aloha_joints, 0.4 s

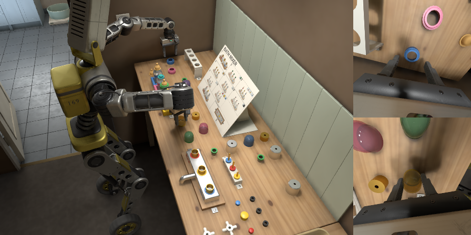R joints 102 32 -127 108 -89 58 152, 402 -142 26, 0 0 -100, -98 -18 0, 45. L joints 93 35 -123 35 117 -75 81, 582 417 69, 0 0 -100, -100 8 0, 66. Torso joints 408. Base. Camera -34 -1116 1076, 28 66 -69, 91 -41 -3
[1.622, 0.609, -2.142, 0.612, 2.049, -1.307, 1.412, 0.60, 1.787, 0.565, -2.214, 1.887, -1.552, 1.021, 2.650, 0.41, 0.408, 0.000, 0.000, 0.000]

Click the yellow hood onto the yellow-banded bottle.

[1.622, 0.609, -2.142, 0.612, 2.050, -1.307, 1.412, 0.60, 1.938, 0.611, -2.115, 1.947, -1.397, 1.170, 2.610, 0.37, 0.408, 0.000, 0.000, 0.000]
